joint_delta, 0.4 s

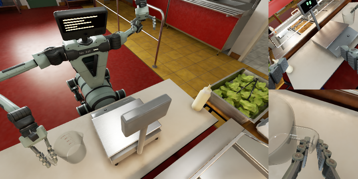R joints 72 81 -73 110 -111 50 29, 627 -383 801, 69 11 -72, 13 -99 -3, 17. L joints 96 120 -30 130 -42 73 -11, 303 313 1139, 79 -41 -45, -55 -81 -22, 116. Torso joints 234. Camera 960 -174 1460, -58 39 -72, 52 85 4

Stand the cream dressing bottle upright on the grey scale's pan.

R502506502507502504500509 L498502491502493493499500
